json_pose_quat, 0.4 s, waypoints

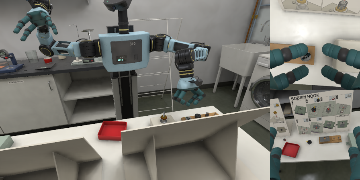R 316 -404 445, 86 1 -51, -7 -99 -14, 112, tips 19 -66 131, 19 66 131, -19 66 131, -19 -66 131. L 558 181 116, 36 1 -93, 0 -100 -1, 17, tips 19 16 109, 19 -17 109, -19 -17 109, -19 17 109. Base. Camera 1021 -173 485, -87 20 -46, 25 97 -4
{"right": {"position": [0.316, -0.404, 0.445], "rotation": [0.043, -0.867, 0.064, -0.492], "gripper": 0.112, "thumb": [0.019, -0.066, 0.131], "index": [0.019, 0.066, 0.131], "middle": [-0.019, 0.066, 0.131], "ring": [-0.019, -0.066, 0.131]}, "left": {"position": [0.558, 0.181, 0.116], "rotation": [0.004, -0.983, 0.000, -0.183], "gripper": 0.017, "thumb": [0.019, 0.016, 0.109], "index": [0.019, -0.017, 0.109], "middle": [-0.019, -0.017, 0.109], "ring": [-0.019, 0.017, 0.109]}, "base": [0.000, 0.000, 0.000]}

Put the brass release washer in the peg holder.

{"left": {"position": [0.556, 0.081, 0.115], "rotation": [-0.026, -0.971, 0.145, -0.186], "thumb": [0.019, 0.017, 0.110], "index": [0.019, -0.016, 0.109], "middle": [-0.019, -0.016, 0.109]}}
